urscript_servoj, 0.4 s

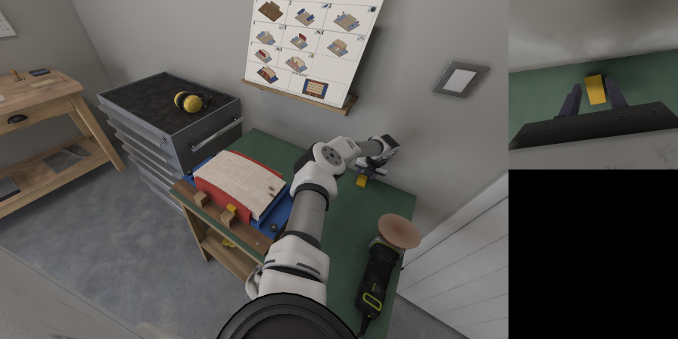R joints -8 92 115 50 85 54 145, 974 -191 42, 37 -6 -93, -17 -99 0, 44. Torso joints 667. Base. Head 22 45. Camera 245 31 662, 66 26 -71, 37 -93 0
servoj([-0.1332, 1.6041, 1.9985, 0.8706, 1.4873, 0.9471, 2.5293])
rq_move(153)
set_torso([0.667])
set_base([0.000, 0.000, 0.0000])
set_head([0.3839, 0.7841])

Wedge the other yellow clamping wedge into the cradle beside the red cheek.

servoj([-0.0952, 1.5536, 1.9965, 0.7794, 1.4859, 0.9298, 2.5727])
set_base([0.000, 0.000, -0.0001])
set_head([0.3822, 0.7841])
